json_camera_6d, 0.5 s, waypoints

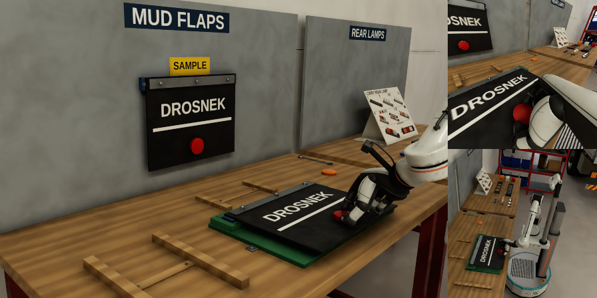R 309 173 1064, -52 77 36, 26 -26 93, 30, tips 23 31 159, 23 102 159, 9 64 89, -15 61 80, -32 59 73. Base. Camera 460, 1 -97 -23
{"arm": {"position": [0.309, 0.173, 1.064], "rotation": [-0.810, -0.581, 0.071, 0.265, -0.255, 0.930], "gripper": 0.030, "thumb": [0.023, 0.031, 0.159], "index": [0.023, 0.102, 0.159], "middle": [0.009, 0.064, 0.089], "ring": [-0.015, 0.061, 0.080], "little": [-0.032, 0.059, 0.073]}, "base": [0.000, 0.000, 0.000]}

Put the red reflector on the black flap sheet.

{"arm": {"position": [0.309, 0.173, 1.064], "rotation": [-0.810, -0.581, 0.071, 0.265, -0.255, 0.930], "gripper": 0.035, "thumb": [0.021, 0.028, 0.166], "index": [0.021, 0.106, 0.166], "middle": [0.009, 0.064, 0.091], "ring": [-0.015, 0.061, 0.080], "little": [-0.032, 0.059, 0.074]}, "base": [0.000, 0.000, 0.000]}
